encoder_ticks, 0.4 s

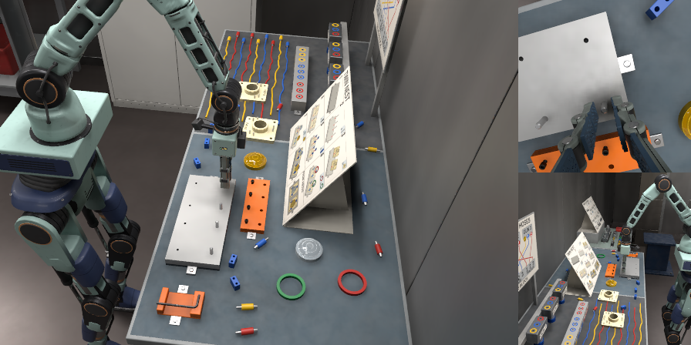R joints -12 36 -8 118 9 27 -2, 449 37 59, -1 -1 -100, 0 100 -1, 22. Torso joints 452. Base. Camera 589 -889 1001, -4 71 -70, 99 9 4
1914,2459,1961,3392,2151,2354,2020,22,452,0,0,2048

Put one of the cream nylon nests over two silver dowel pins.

1848,2417,1973,3365,2132,2421,2048,62,452,0,0,2048
